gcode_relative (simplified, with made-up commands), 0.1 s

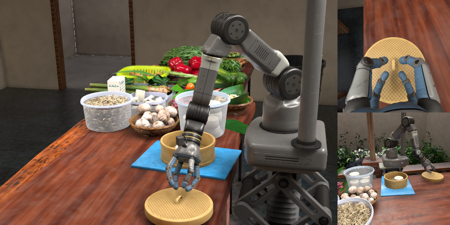R 288 340 84, 9 66 -75, 62 -63 -48, 36, tips 0 -25 123, 25 0 123, 0 25 123, -25 0 123. Camera -26 1548 726, 26 -91 -32, -96 -27 -2

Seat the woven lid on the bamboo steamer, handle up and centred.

G91 G1 X0.9 Y5.2 Z-4.2 A0.0 B0.0 C0.0 S15.7
